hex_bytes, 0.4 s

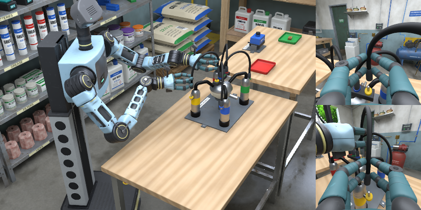R 118 939 1686, 100 0 9, 9 0 -100, 7, tips 19 -11 132, 19 12 131, -19 11 130, -19 -15 131. L 251 873 1731, 93 0 -36, -36 -1 -93, 6, tips 19 12 131, 19 -10 131, -19 -11 130, -19 14 130. Base. Camera 1179, -2 54 84, 100 5 0

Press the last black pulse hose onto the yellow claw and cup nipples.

7F7816801800800800FFF800800800800800800800800800800800800803826809800800800FFF800800800800800800800800800800800800800800800
